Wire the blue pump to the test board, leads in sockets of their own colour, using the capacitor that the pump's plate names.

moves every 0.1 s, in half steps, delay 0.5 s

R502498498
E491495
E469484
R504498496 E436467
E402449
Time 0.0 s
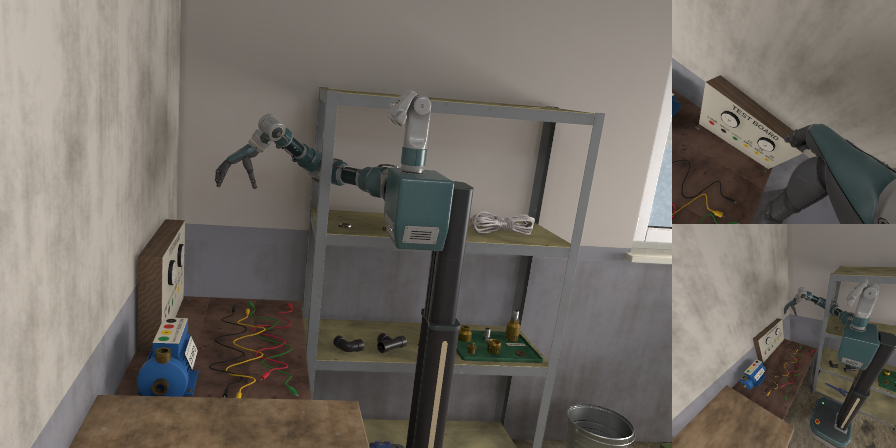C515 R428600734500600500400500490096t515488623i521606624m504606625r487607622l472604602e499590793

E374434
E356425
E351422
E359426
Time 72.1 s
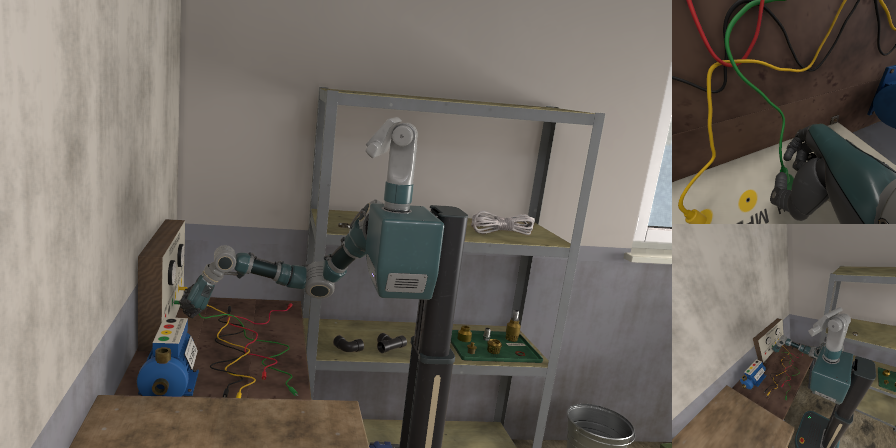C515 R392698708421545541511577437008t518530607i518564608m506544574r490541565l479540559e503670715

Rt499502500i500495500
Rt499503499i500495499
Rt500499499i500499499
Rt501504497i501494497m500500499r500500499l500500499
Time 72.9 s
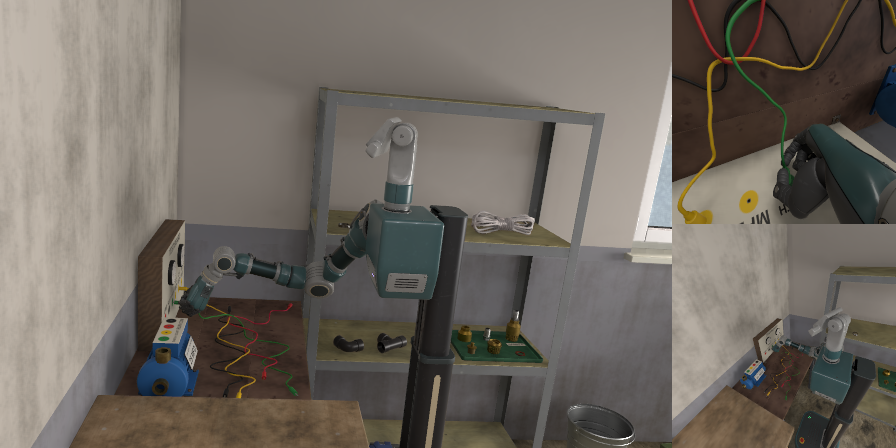C515 R392698708421545541511577437000t517536607i519554609m506543574r490541566l479539559e503670715

Rt500505498i501495497m500500497
Rm500500497r500500497l500500498
R501498498i501494497m500500497r500500497l500500498
R499496496t501506497m500500497l500500498
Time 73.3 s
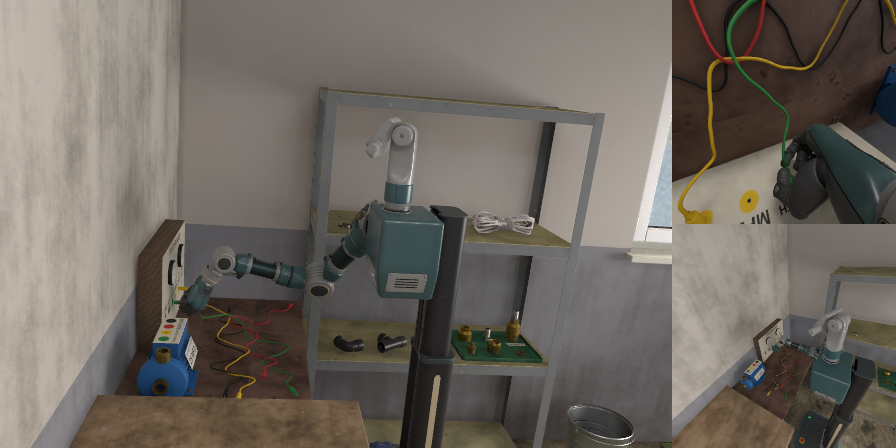C515 R392698708421545542511577437000t518537606i519552608m506543571r490540563l479539557e503670715

R495494497m500500497r500501497l500501498
R491494497m500500497
R486494496t501508496i502492495m500501498l500501499
R481494493t501509496i502491495r499501499l500501499
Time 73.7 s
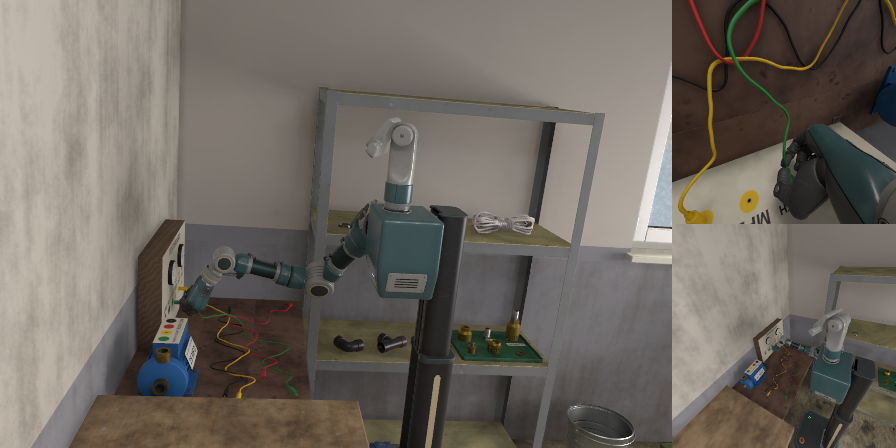C515 R392698708421545542511577437000t517536606i519553608m506544567r490540560l479539554e503670715

R477494494t500510496i501490495m500501499
R475496493t500511496i500489494r500501499l500501499
R471492494t500512495r500502499
R473494494
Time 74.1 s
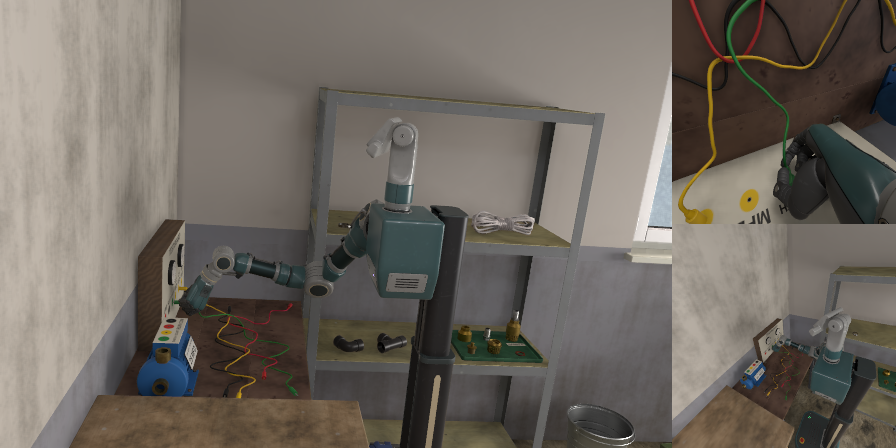C515 R391698708421545542511577437000t518537605i520553608m506544564r490541557l479540552e502669715

Rt500511496
hold
hold
R495492497
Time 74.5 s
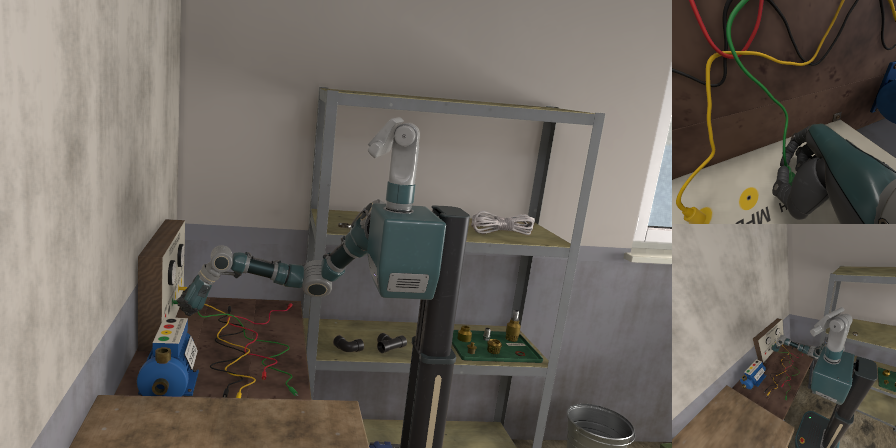C515 R389698708421546542511577437000t519538604i520552606m506545563r490542556l478542551e500669714

R508494498e511506501
R508494498t500506498i501494497m500500502r500499502l500499501
R505494494t499497501i499505499m500499506r500498505l501498505
Rt499492501i498513500m500497509r500496507l500499506
Rt499491502i497514500m500499508r500498507l501498507
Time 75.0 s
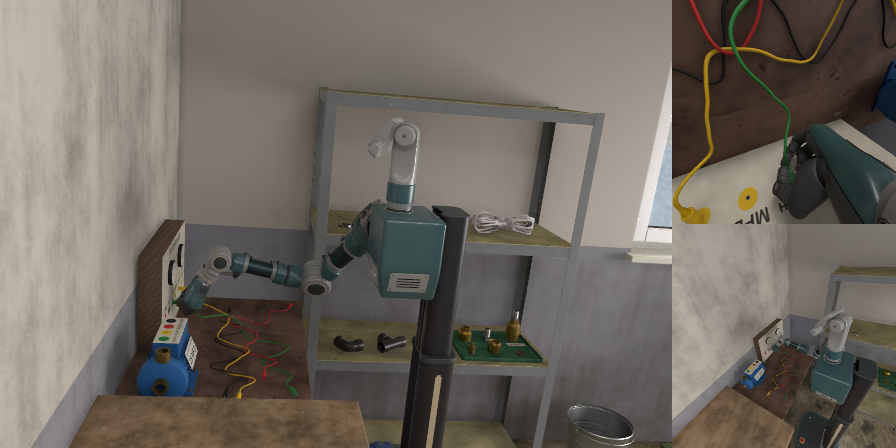C515 R389698708421545542511577437000t519538604i520552606m506545563r490543556l478542551e499669714

Rt498491502m500500506r500499505
Rt499495500i499503500
Rt499499499r500500502l500500501
hold
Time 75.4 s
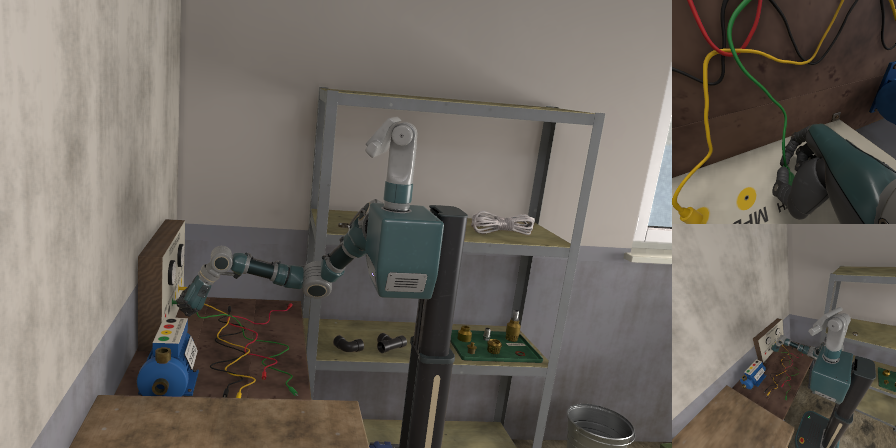C515 R390698707421545541511577437000t519535606i519557607m506543568r490541560l478540555e501670714

R504498499t500501500
R505496496
R515490495
R524484495498502501500
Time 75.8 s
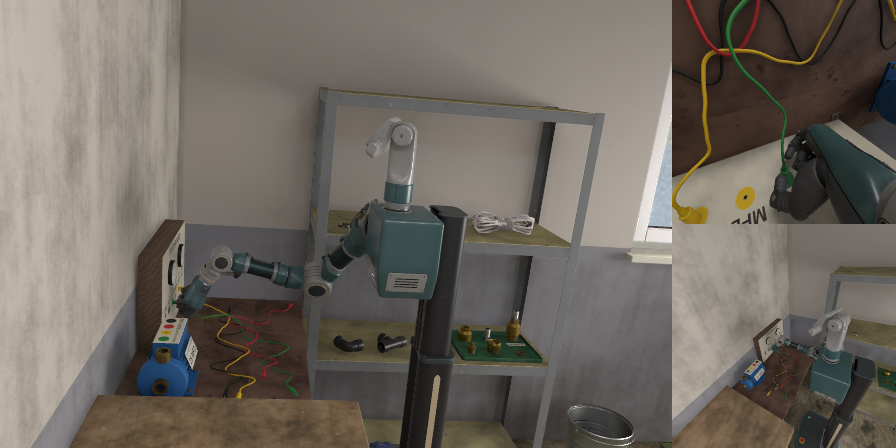C515 R390698707421545541511577437013t517527606i517567608m506543574r490540565l479539559e501670714

R530482497495510504500
R531484499489520505500
R532486503483530507500
R531488507478536511500
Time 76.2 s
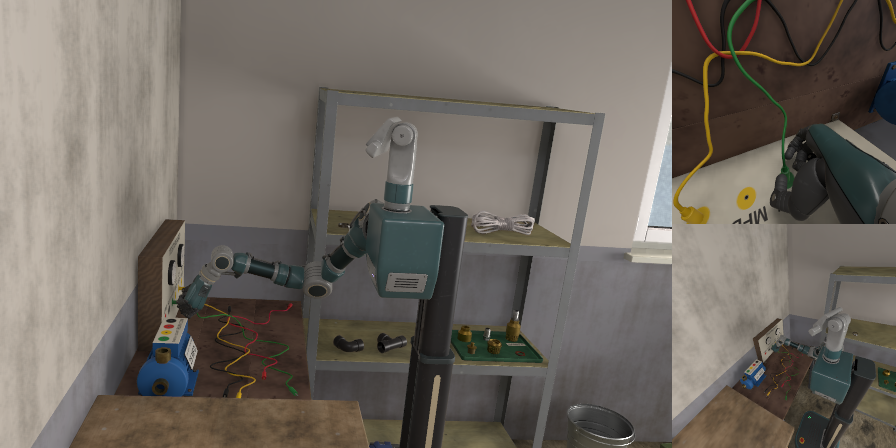C515 R391697707421545541511577437012t517528606i517566607m506543574r490540566l478539559e502670714

R533490513477542513500
R534492517477544513500e532530474
R533496519475546514500e529530466
R530498522474546512500e527526465
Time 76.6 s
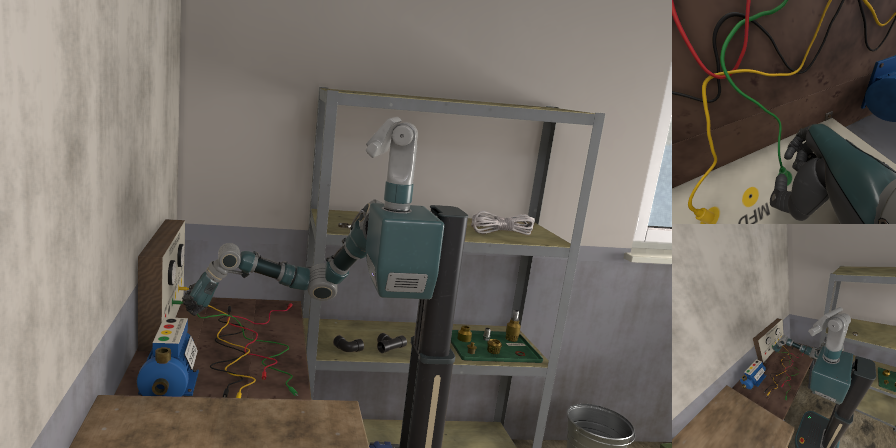C515 R397694708425546548500572431012t517528606i517566607m506543574r490540566l478539559e507673715

R528500525474546512500
R527502527475546514500
R527504527475546514500
R526504530477546513500
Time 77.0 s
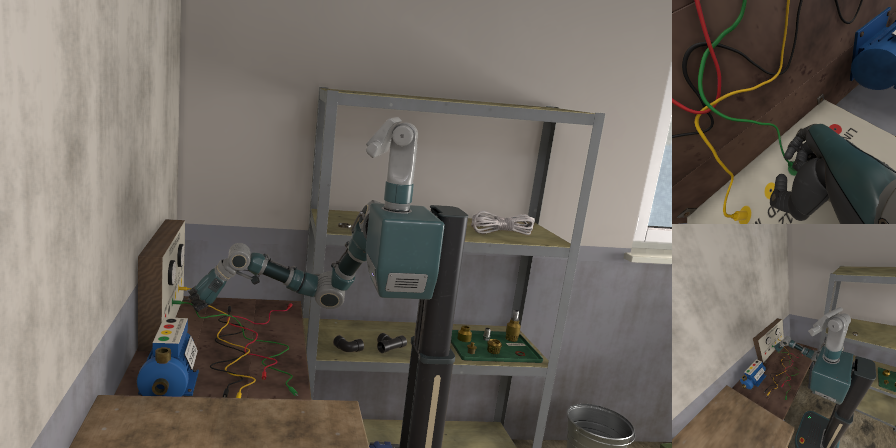C515 R404693712438549561471558424012t517528606i517566607m506543574r490540566l478539559e514679710

R524506530477544513500
R524508532474544512500
R525510534474546512500
R526510536477546513500e509508483
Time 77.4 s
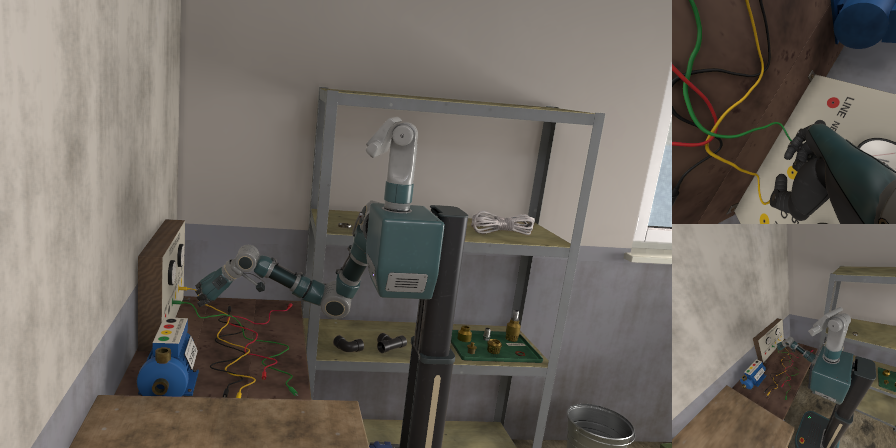C515 R410694718455557569442540429012t517528606i517566607m506543574r490540566l478539559e519683703

R524512537477546513500e511504497
R525514541475546514500e511502507
R524520545475546514500e510502505
R527526548476542511500e515500514
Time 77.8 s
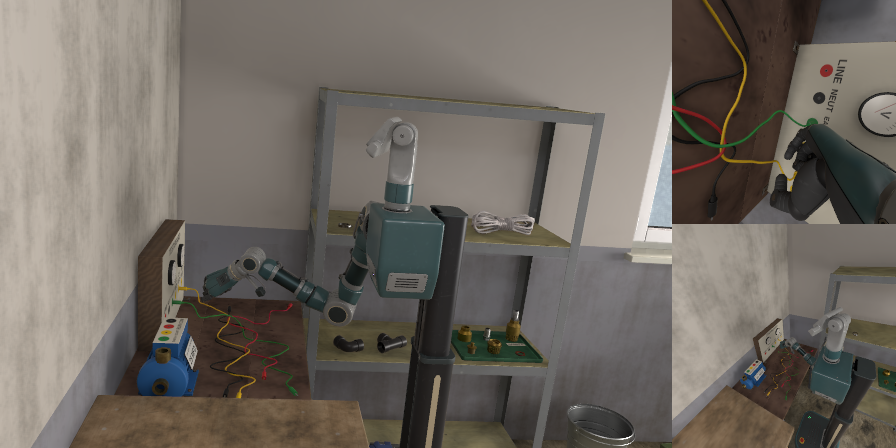C515 R416696725472567569419522446012t517528606i517566607m506543574r490540566l478539559e521686695

R528536558485526507500e523498527
R529544562495510504500
R523546549
R514540527
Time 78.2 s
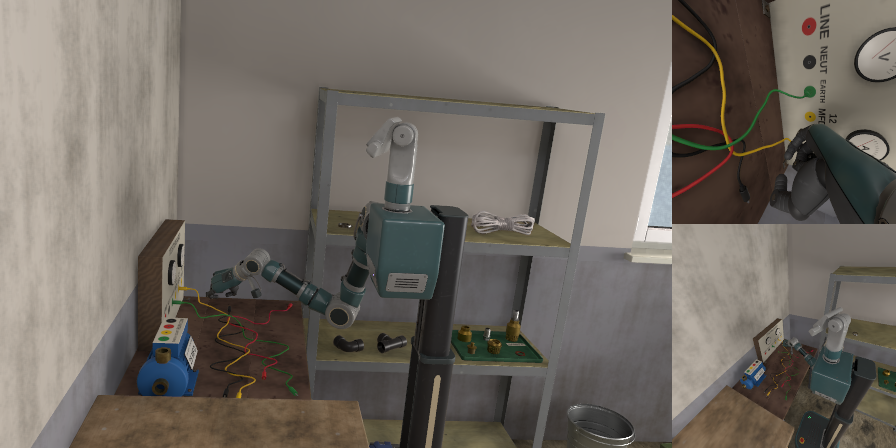C515 R421700734488577563404506474012t517528606i517566607m506543574r490540566l478539559e524687695

R507524508
hold
R502498499
hold
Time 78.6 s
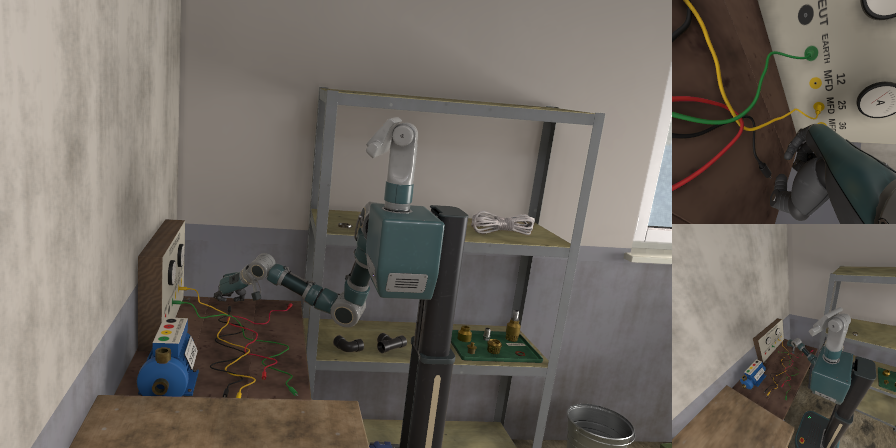C515 R426708745493581559401502485012t517528606i517566607m506543574r490540566l478539559e529686700

R500500500
R491508498500502500500
R482516497
R486522496
R497520497
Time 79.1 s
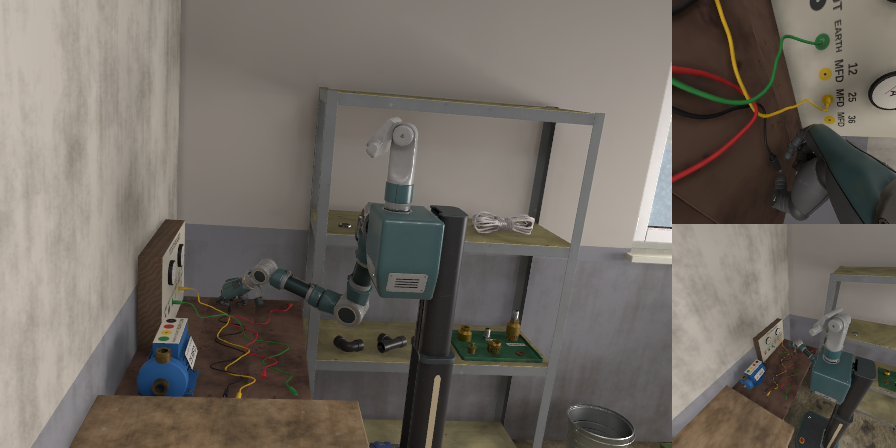C515 R427712747492580559401502485012t517528606i517566607m506543574r490540566l478539559e530687700

R504516499
R504510499
R502506499
hold
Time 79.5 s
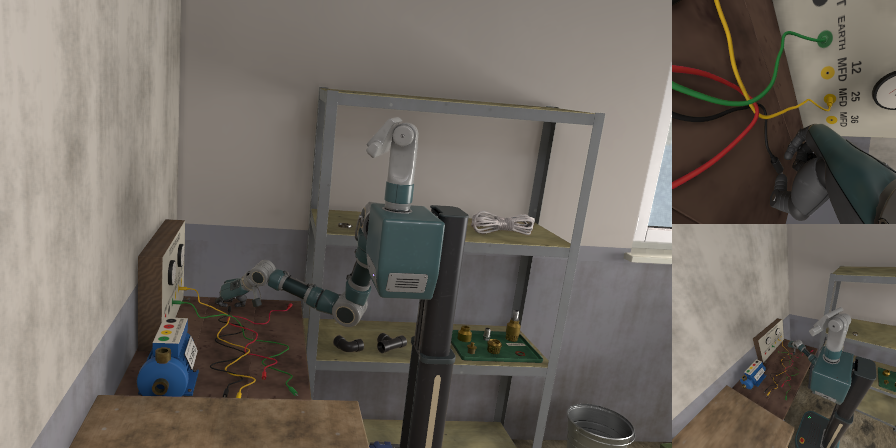C515 R424714747493580559401502486012t517528606i517566607m506543574r490540566l478539559e528686699

hold
Rt500502500i500498501
Rt500504500i500496501
hold
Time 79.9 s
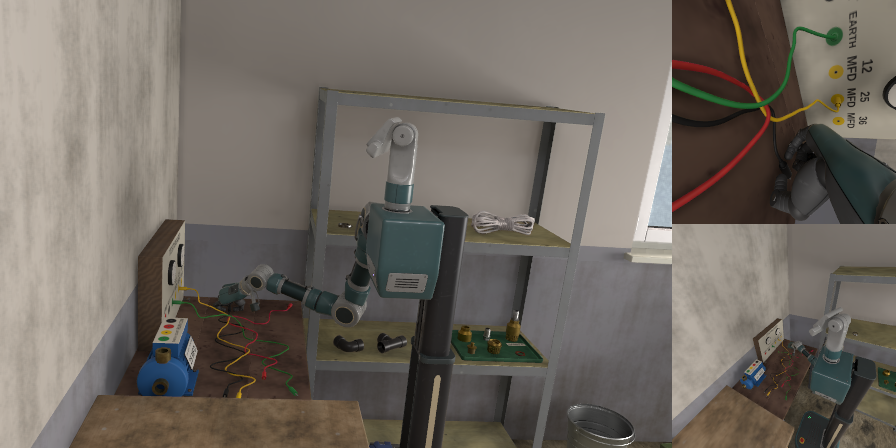C515 R424717747493580559401502486012t517528606i517566607m506543574r490540566l478539559e528687699

Rt500503500i500495500
R504502499499500498500t500502500i500495500
Rt500502500i500495500
Rt500502500i500495500
Rt500502500i500495500
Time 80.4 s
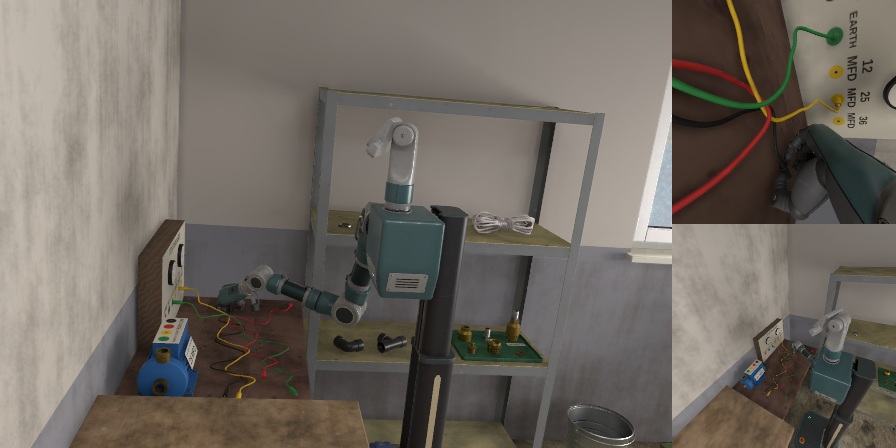C515 R424717747493580559401501486009t517530606i518564608m506543574r490540566l478539559e528686699

Rt501500500i500497500
Rt501503498i501496498m500500499r500500499
Rt501508495i501492495m500500497r500500497l501500497
Rt501512493i502489493
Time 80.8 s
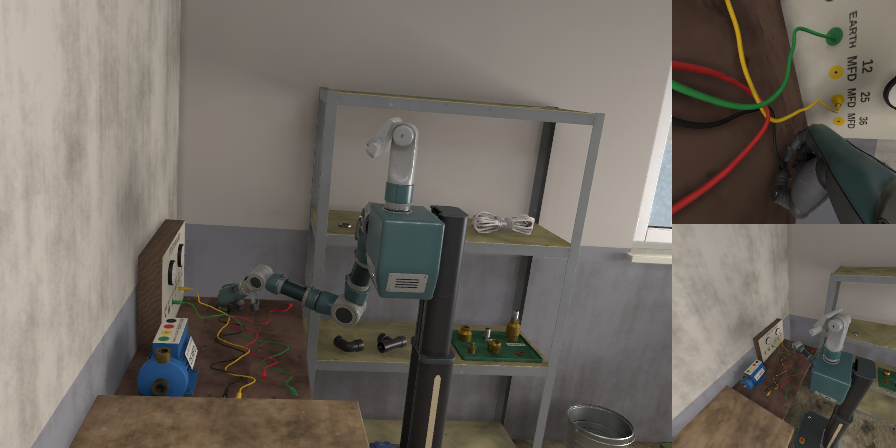C515 R424717747493581559401502486003t517533607i518560608m506543574r490540566l478539559e528686699

Rt501511494m500500497r500500497
Rt501512494i502488494m500500497r500500497l501501497
Rm500500497
Rm500500497r500500497
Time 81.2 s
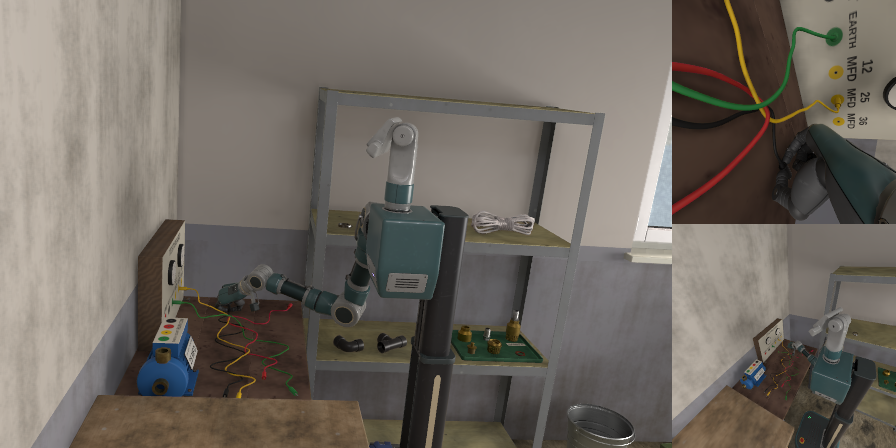C515 R424717747493581559401502486002t518534606i518558608m506543574r490540566l478539559e528686699

Rm500500497r500500497l500500498
hold
Rm500500497r500501497l500500498
R504496499
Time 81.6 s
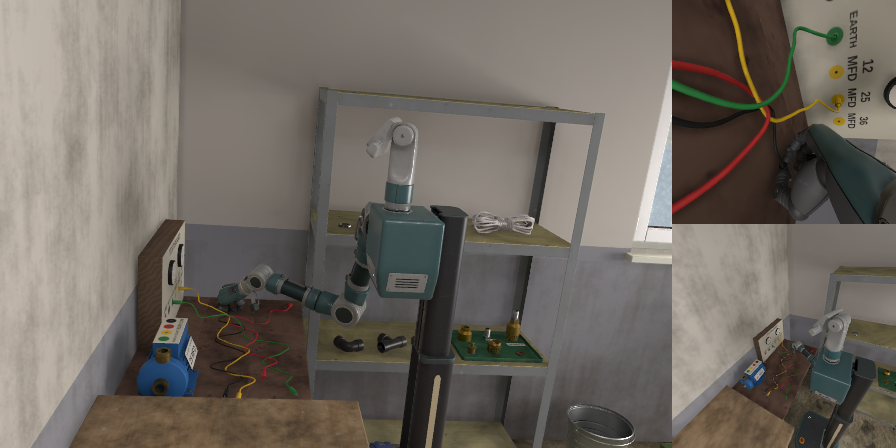C515 R424717747493581559401502486001t518534606i518558607m507543570r490540562l479539555e528686699

R504486499
R502472499t501510495i502490494m500501498r499501499l500501499
R502464499t500506497i501493496
R501474498t500505498i501494497r500501499
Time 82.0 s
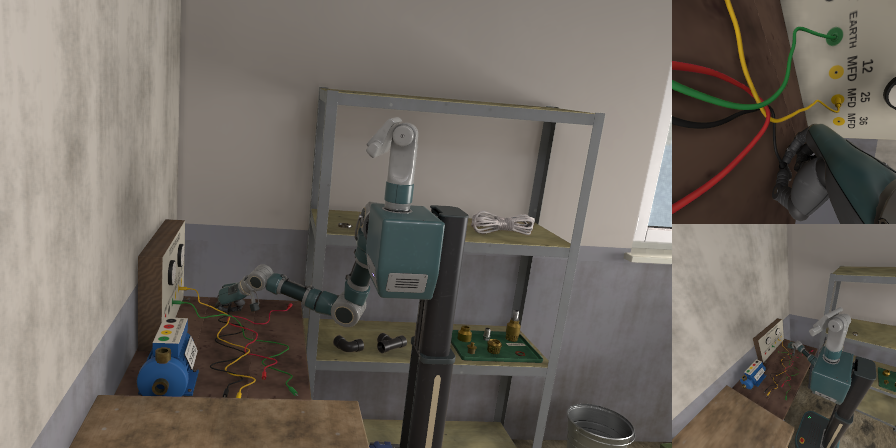C515 R424717747493581559401502486001t518534606i518558608m507543566r490540559l479540553e528686699

R501488498m500501499r500502499l500501499
hold
hold
R495484483
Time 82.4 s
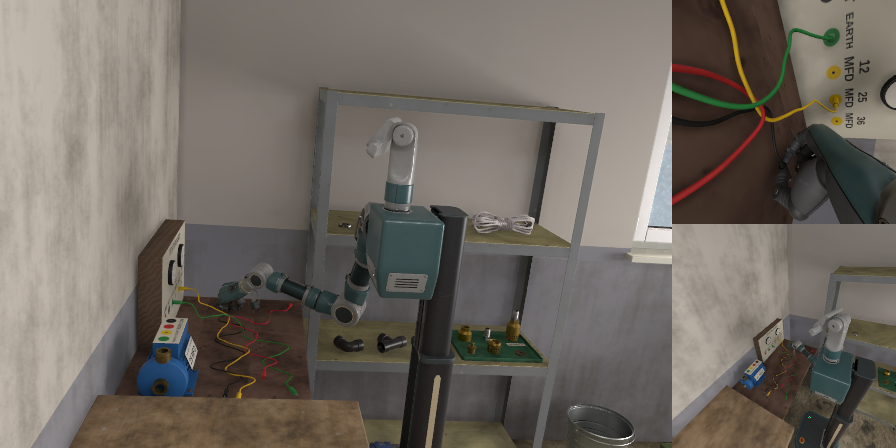C515 R424714747493581559401502486002t518534606i518558608m507544564r490541557l479540552e528686700

R490472466502498499500
R485468450507486496500
R486472446514474490500
R484474442518462484500
R483474436521456481500
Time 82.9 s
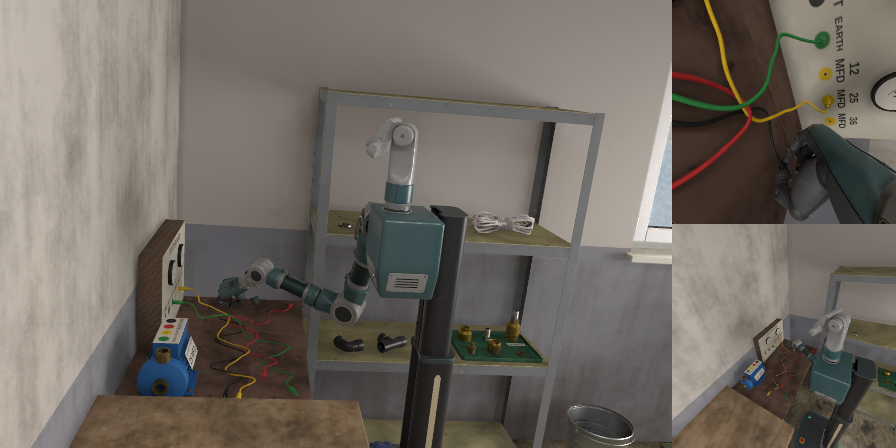C515 R424712747494581559401502486002t518534606i518558608m507545562r490543556l478542551e527686700

R482476434523454480500e484488524
R482480434523454480500
R483484436522454483500t500506497
R483486438522454483500t501507497i502493497
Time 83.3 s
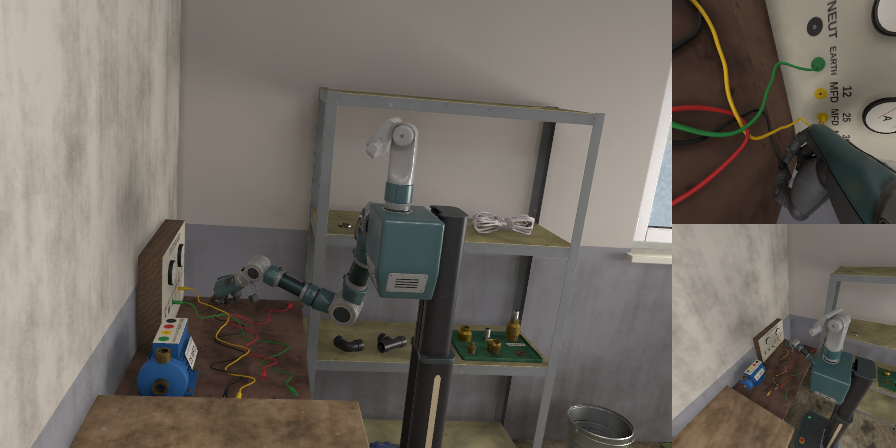C515 R421706737490577563404508474002t518534606i518558608m507545562r490543556l478542551e525685701

R482488441521456481500t501508496i502492496
R480486441523456480500t501509496i502491495
R480490441521454481500t501511495i501490494
R481490443521454481500t501512494i501488493
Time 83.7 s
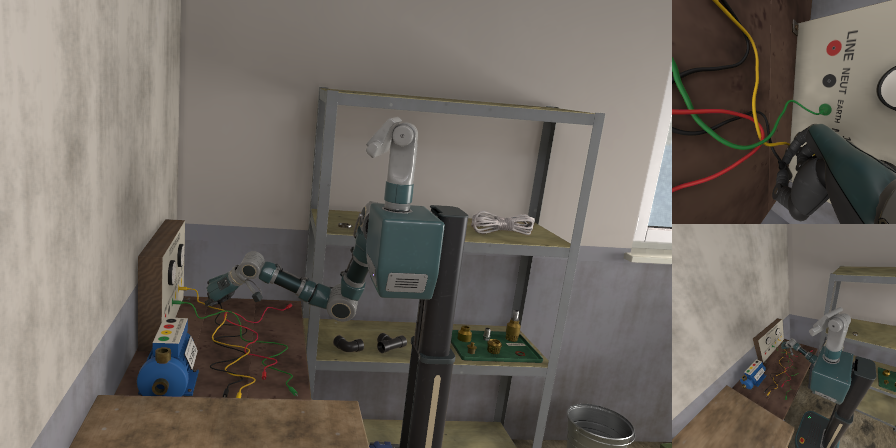C515 R416701724478568570420528447002t517534606i518558608m507545562r490543556l478542551e522683706

R480492448521454481500t502513493i502487492
R478494448523454480500
R474496449523454480500e453478496
R471496454521456481500
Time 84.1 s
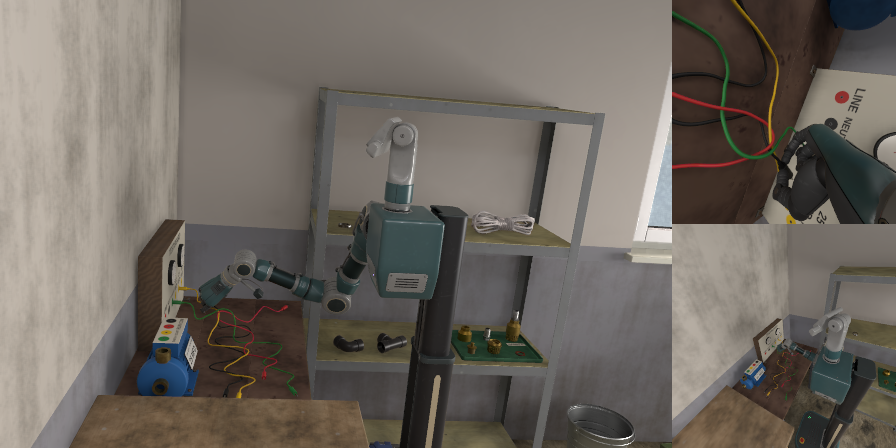C515 R412699713465561571441545433002t517534606i520557608m507545562r490543556l478542551e517680710

R471498461518460484500
R472500471517466487500
R473502481512476490500
R475500487506486494500
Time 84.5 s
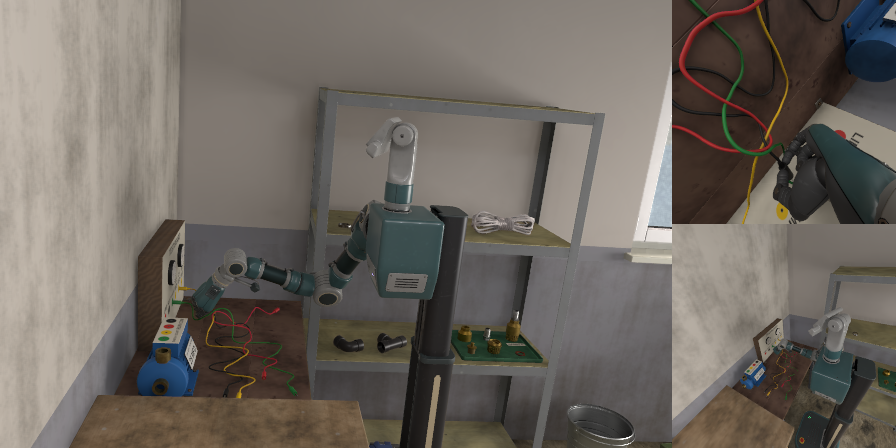C515 R406698701448555566477565427002t517534607i518557608m507545562r490543556l478542551e506674711

R485500492503492497500t501511494i502489493
Rt501507496i502492495
Rt500506497i501493496
hold
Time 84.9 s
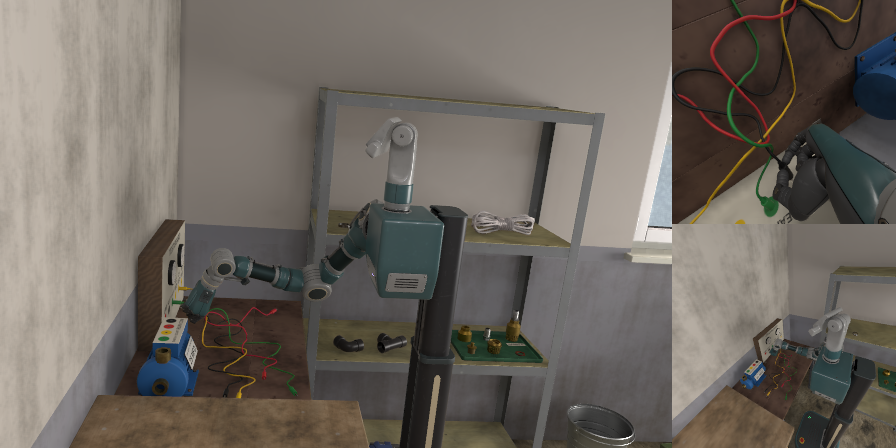C515 R400698694439553558501574433002t517534607i518557608m507545562r490543556l478542551e499670710

hold
R494500500
R486500502
R485498500
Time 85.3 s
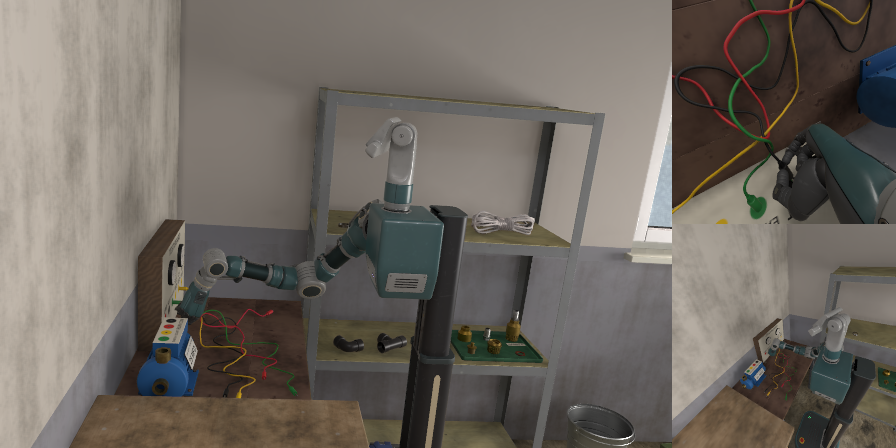C515 R396698692436553555509576436002t517534606i518557608m507545562r490543556l478542551e495668709

R491498499
R493498496
R491498497
R490496495
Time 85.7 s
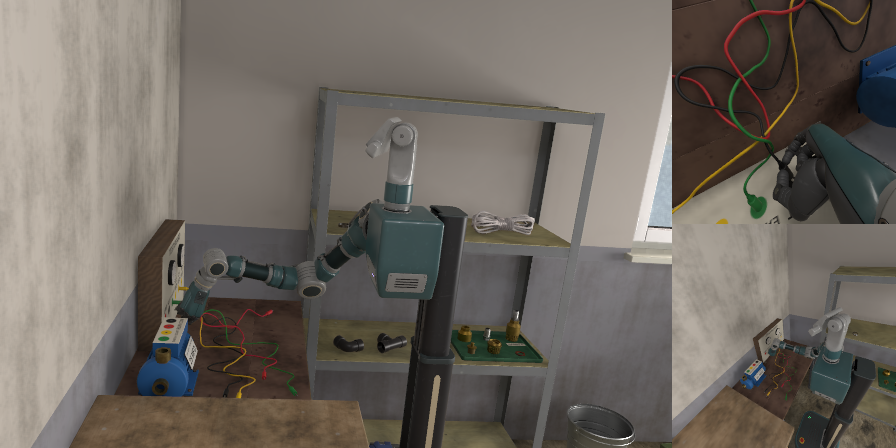C515 R395698693436553555509576436002t517534606i518557608m507545562r490543556l478542551e494668708

R492496494
Rt501507497
Rt501508496i502492495
Rt500510496i502491495
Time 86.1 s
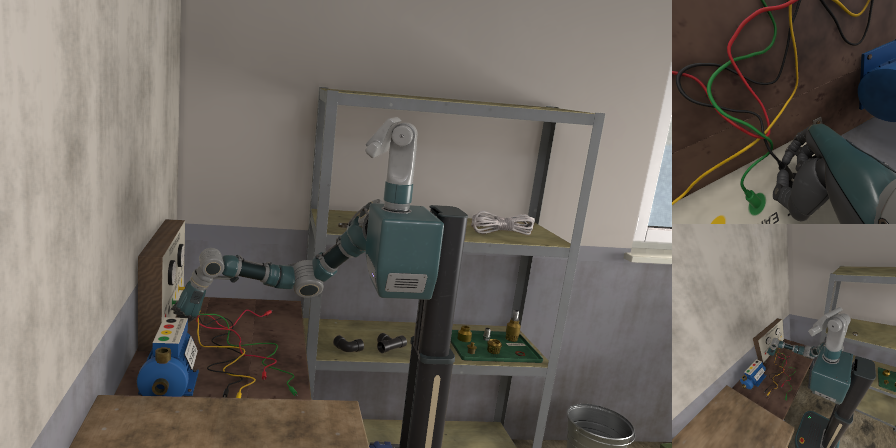C515 R393698693436553555509576436002t517534606i518557608m507545562r490543556l478542551e493667707

Rt500511495i502489494
R499496498t500512494i502488493
Rt501513493i503487492
R499494496
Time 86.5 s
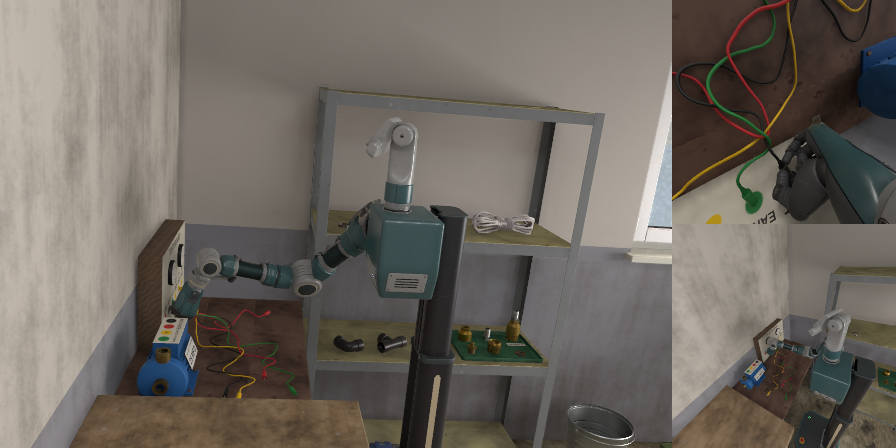C515 R392698692436554555509576436002t518534606i518557608m507545562r490543556l478542551e492666707

R498492494
hold
R497494497
R495496497
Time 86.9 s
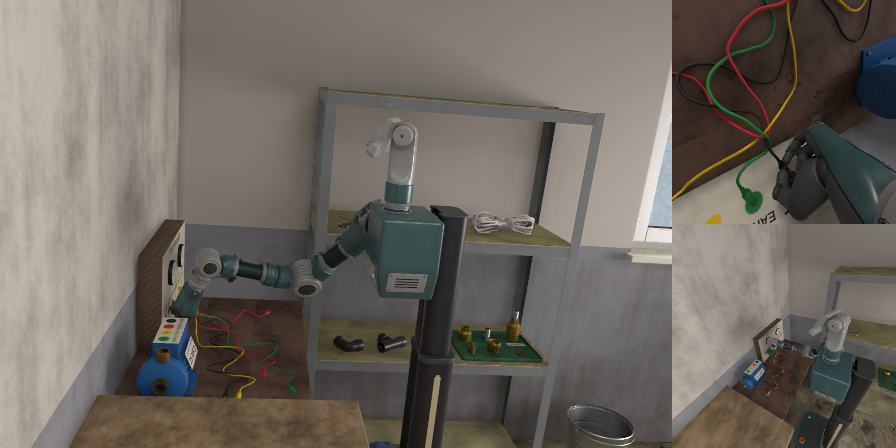C515 R392698692436554555509576436002t518534607i518557608m507545562r490543556l478542551e492666707

hold
R494494495
R493494496
hold
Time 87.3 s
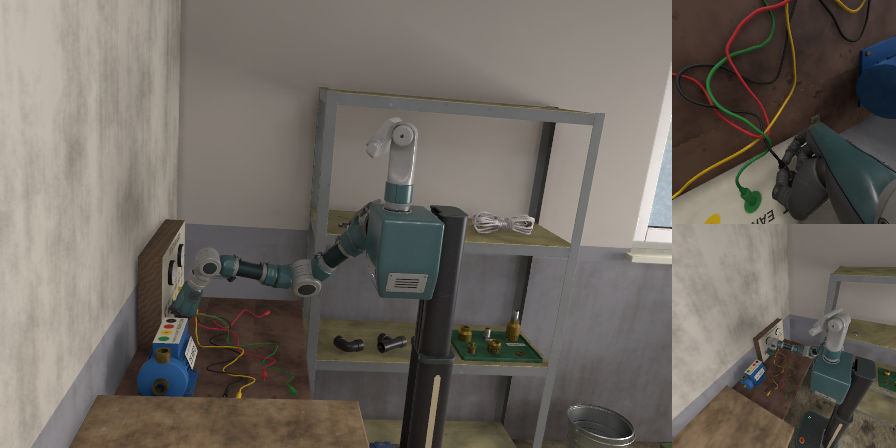C515 R391698692436554555509576436002t518534606i518557608m507545562r490543556l478542551e491666706

R495498497
hold
hold
Rt499513493
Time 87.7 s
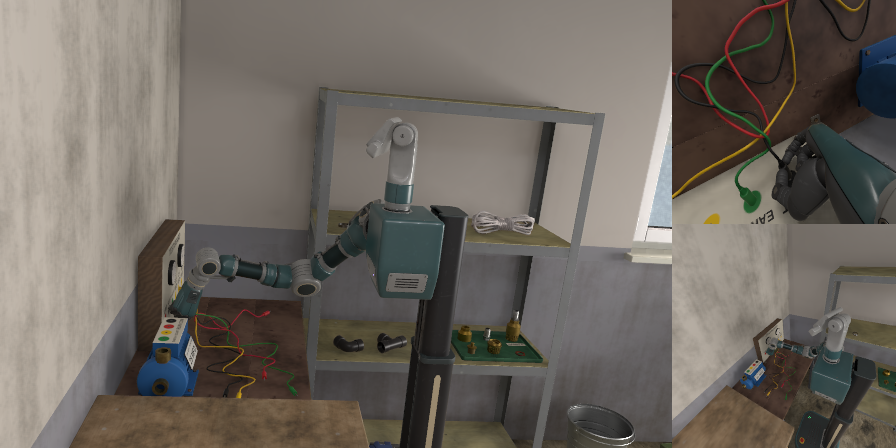C515 R391698692436554555509576436002t519534606i518557608m507545562r490543556l478542551e491666706

hold
hold
R499496498
R504496499t499510495i502490494
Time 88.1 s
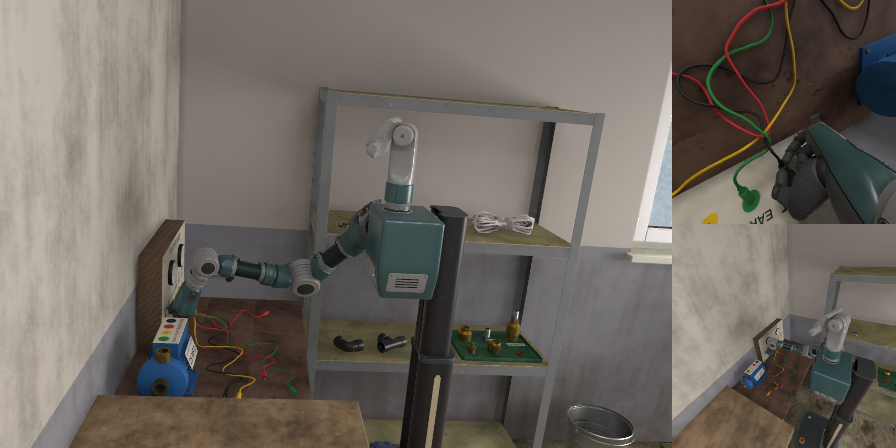C515 R390698691436554555509576436002t519534606i518557608m507545562r490543556l478542551e490666706

Rt500503498i501496498
R506498498t500499500i500501500
Rt501498500
R504498499501500502500t500497501i499502500
R506498498498492509500t500497501i499503500
R510498499498482515500t500496500i499506499m500499502r500499501l500499501
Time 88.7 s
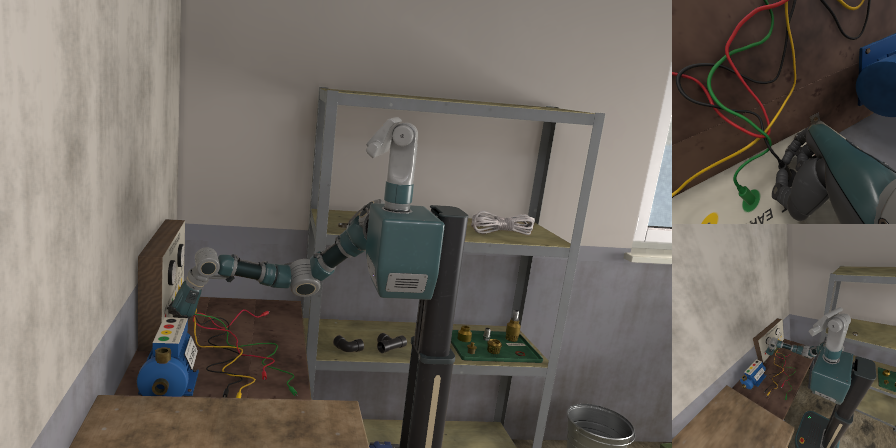C515 R390698691436553555509576436002t518534606i518557608m507545562r490543556l478542551e491666706

R520498502499478519500t500499499m500499506r500499502
R528498504499478519500r500498506l500499504
R523500501500486513500t499501500m500500506r500499504l501499503
R510498499499494504500m500500506r500498504l501499506
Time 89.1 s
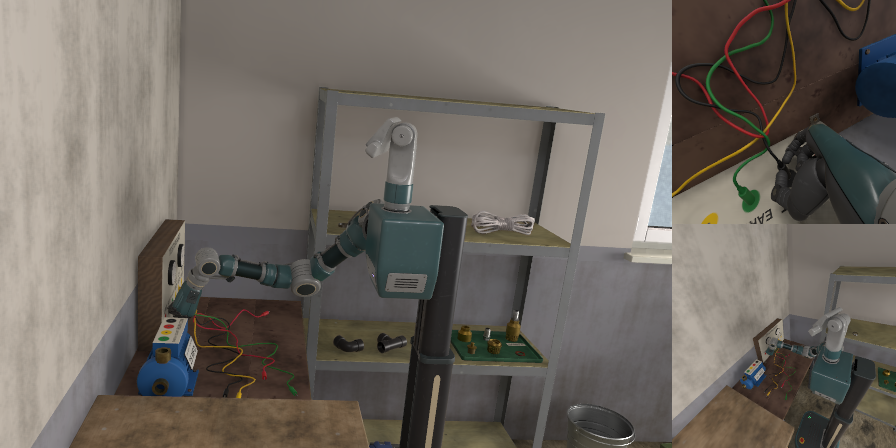C515 R391698691435553555508576436006t519532607i518559609m507545562r490543556l478542551e492667707

Rr500498503
Rm500500504r500499503l500499504
R502500499l500500502
R501502502r500500502
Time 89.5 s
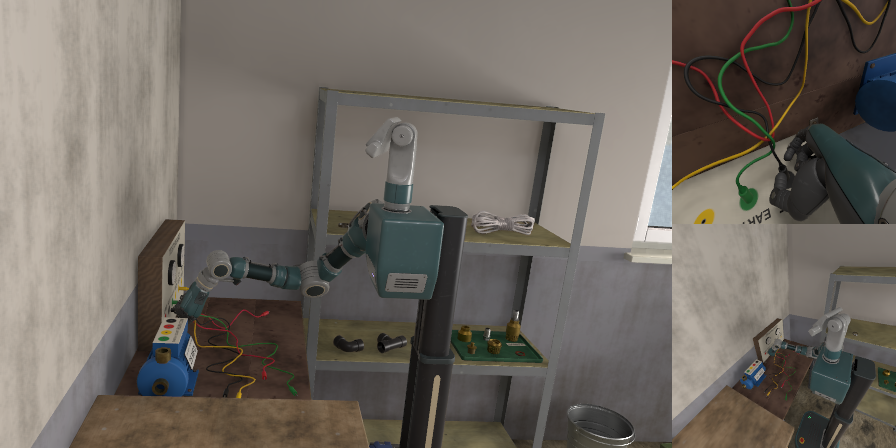C515 R393697691423545545508577436010t518530606i518564608m507544567r490541558l478541552e500669713

R497506505t500503500i500497500r500501502
R497504505t500505500i501495500
hold
Ri501495500
